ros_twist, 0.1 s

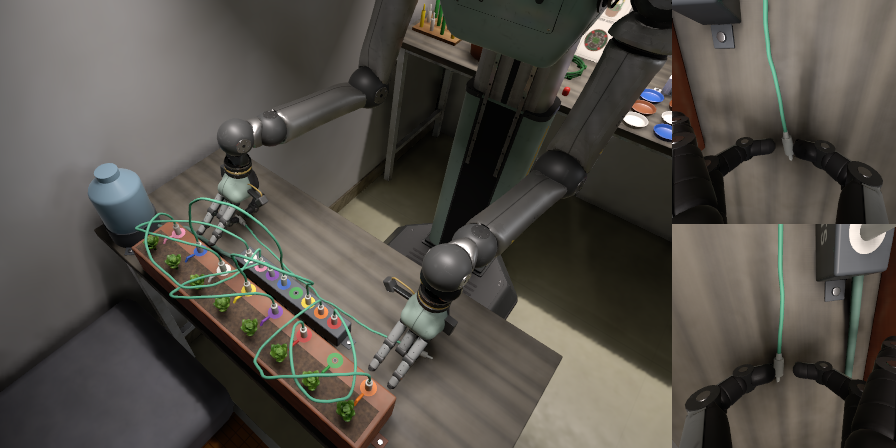R 566 -333 28, 14 -1 -99, 99 -4 14, 17, tips 0 -18 129, 23 103 129, 0 17 131, -23 101 131. L 570 167 28, 13 -2 -99, -99 7 -14, 17, tips 0 18 129, 23 -102 130, 0 -16 130, -23 -103 129. Base. Camera 969 297 855, -50 -41 -76, -64 77 0

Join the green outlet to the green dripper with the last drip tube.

right_twist: {linear: {x: 0.000, y: 0.000, z: 0.000}, angular: {x: 0.00, y: 0.00, z: 0.00}}
right_gripper: {position: 0.017}
right_thumb: {thumb_x: 0.000, thumb_y: 0.000, thumb_z: 0.000}
right_index: {index_x: 0.000, index_y: 0.000, index_z: 0.000}
right_middle: {middle_x: 0.000, middle_y: 0.000, middle_z: 0.000}
right_ring: {ring_x: 0.000, ring_y: 0.000, ring_z: 0.000}
left_twist: {linear: {x: 0.000, y: 0.000, z: 0.000}, angular: {x: 0.00, y: 0.00, z: 0.00}}
left_gripper: {position: 0.018}
left_thumb: {thumb_x: 0.000, thumb_y: 0.000, thumb_z: 0.000}
left_index: {index_x: 0.000, index_y: 0.000, index_z: 0.000}
left_middle: {middle_x: 0.000, middle_y: 0.000, middle_z: 0.000}
left_ring: {ring_x: 0.000, ring_y: 0.000, ring_z: 0.000}
cmd_vel: {linear: {x: 0.000, y: 0.000}, angular: {z: 0.00}}
